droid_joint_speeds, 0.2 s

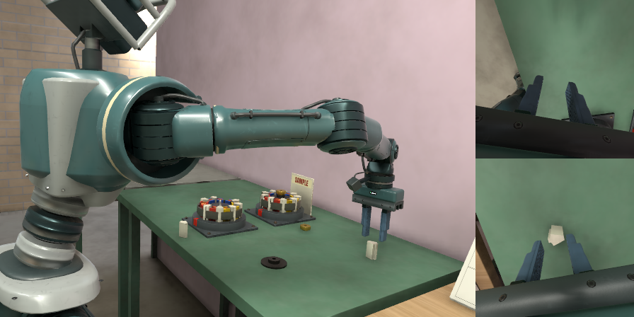R joints 96 36 -114 55 -75 76 17, 598 -335 886, 1 -2 -100, 0 100 -2, 35. L joints 117 71 -119 108 -83 84 -89, 417 367 952, 0 0 -100, 84 -54 1, 35. Torso joints 366. Base. Camera -286 -784 1206, 67 73 -16, 74 -67 5

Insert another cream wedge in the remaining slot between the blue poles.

[-0.06, -0.01, 0.00, 0.00, -0.01, -0.06, 0.01, 0.68, 0.00, 0.00, 0.00, 0.00, 0.00, 0.00, 0.00, 0.68, 0.000, 0.000, 0.000, 0.00]
